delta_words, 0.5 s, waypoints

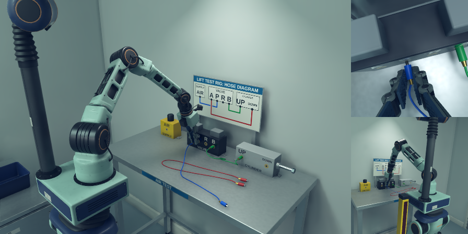R 91 671 1441, 24 94 24, 72 0 -69, 12. Base. Camera 738, -1 35 94, 100 2 0

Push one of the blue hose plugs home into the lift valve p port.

R right 15 up 3 away 17 tipaway 2 tipright 2 close 12 B500500500
